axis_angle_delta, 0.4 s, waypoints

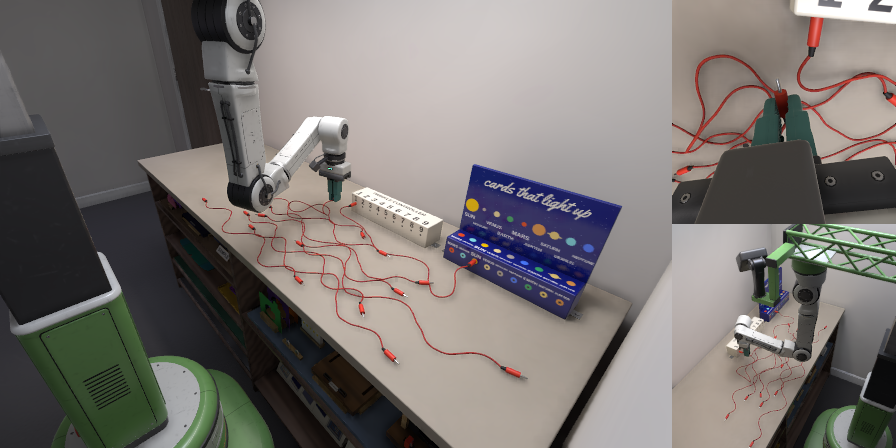R 655 55 81, 1 0 -100, 26 -96 0, 10. Base. Camera -32 -746 576, 57 66 -50, 76 -65 0

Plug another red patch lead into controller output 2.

position: 2.2 -5.2 -2.1; rotation: 0.00 0.00 -1.00 14.1; gripper: 0.0
base: 0.0 0.0 0.0
